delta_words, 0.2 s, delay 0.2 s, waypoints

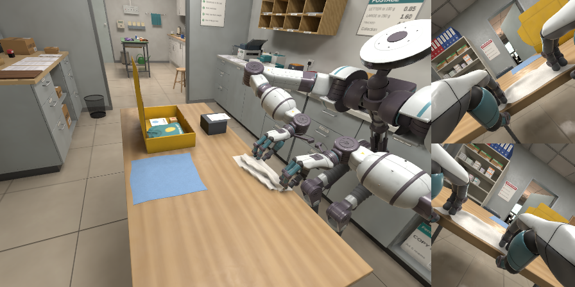R 248 517 766, -49 84 -23, -76 -54 -36, 23, tips 22 36 153, 30 78 154, 6 80 154. L 318 517 590, -47 86 -19, 80 51 31, 24, tips 22 -36 152, 30 -79 154, 6 -83 154. Base. Camera 525, 4 52 86, 100 -7 0

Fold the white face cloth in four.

R right 3 away 1 tipnear 2 tipleft 4 close 7t500505499i500499499m500498500 L right 3 down 1 away 2 tipnear 1 tipleft 2 close 2t499500501i500504500m500503500 B500500500
